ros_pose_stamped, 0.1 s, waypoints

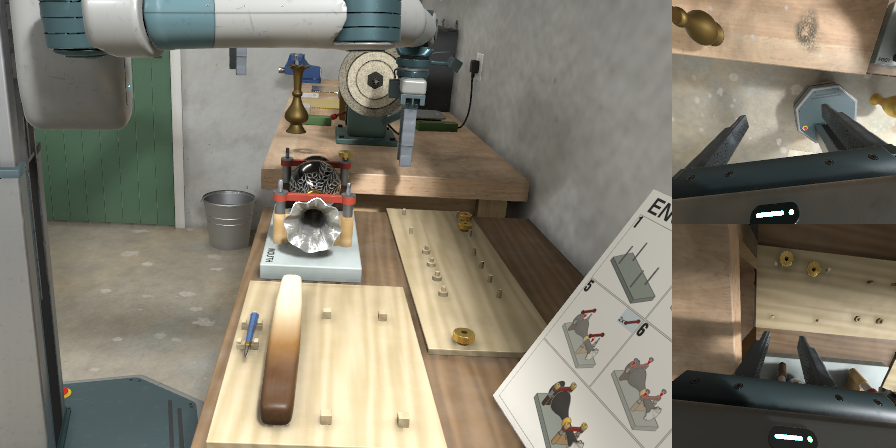R 674 -104 946, -1 0 -100, -30 -96 0, 49. L 380 332 1078, 0 0 -100, 0 -100 0, 128. Base. Camera 180 -1302 1237, 27 91 -33, 96 -26 5
right_pose: {position: {x: 0.6738, y: -0.1040, z: 0.9463}, orientation: {x: 0.989, y: -0.150, z: -0.003, w: 0.000}}
right_gripper: {position: 0.0486}
left_pose: {position: {x: 0.3802, y: 0.3317, z: 1.0779}, orientation: {x: 1.000, y: 0.000, z: -0.001, w: 0.000}}
left_gripper: {position: 0.1280}
base: {forward: 0.0000, left: 0.0000, turn_left: 0.000}

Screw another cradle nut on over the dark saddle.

right_pose: {position: {x: 0.7011, y: -0.1084, z: 0.9329}, orientation: {x: 1.000, y: -0.009, z: 0.001, w: 0.000}}
left_pose: {position: {x: 0.3801, y: 0.3311, z: 1.0781}, orientation: {x: 1.000, y: 0.000, z: 0.000, w: 0.000}}
base: {forward: -0.0002, left: -0.0003, turn_left: 0.000}
